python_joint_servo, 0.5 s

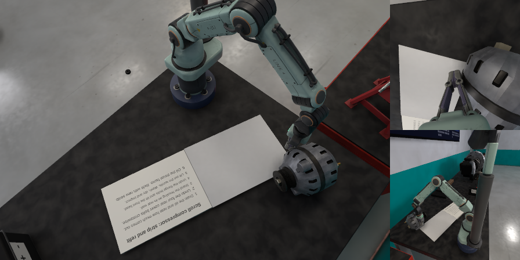R joints 6 45 13 99 11 37 76, 405 16 78, -2 0 -100, 98 18 -1, 0. Camera 439 -350 801, -36 26 -90, 71 70 -8
arm.servo_j([0.103, 0.779, 0.224, 1.733, 0.190, 0.649, 1.335])
arm.gripper.move(0.000)

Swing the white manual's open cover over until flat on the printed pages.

arm.servo_j([0.103, 0.833, 0.202, 1.610, 0.193, 0.704, 1.302])
